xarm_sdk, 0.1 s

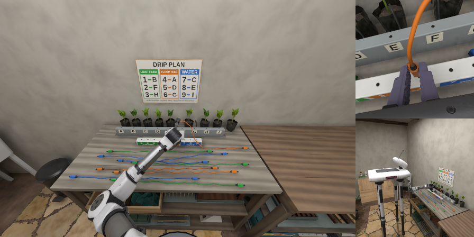R 848 18 902, 76 -1 -65, -1 -100 0, 15. Base. Head 0 34. Camera 259 0 1435, 82 0 -57, 0 -100 0
arm.set_servo_cartesian([848.4, 18.2, 902.2, 180.0, -49.7, -0.7])
arm.set_gripper_position(114)
base.move(0.0, 0.0, 0.0)
head.move(0.1, 34.4)

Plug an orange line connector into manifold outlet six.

arm.set_servo_cartesian([850.6, 18.6, 896.9, 180.1, -49.7, -0.9])
arm.set_gripper_position(0)
base.move(0.0, -0.2, 0.0)
head.move(0.2, 34.5)
